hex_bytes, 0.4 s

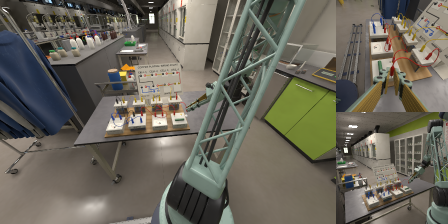R 160 494 656, -68 72 16, 22 -1 98, 12. Base. Camera 645, 0 63 78, 100 0 0

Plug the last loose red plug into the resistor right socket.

82B9079E57F5A8C7EAFFF800800800
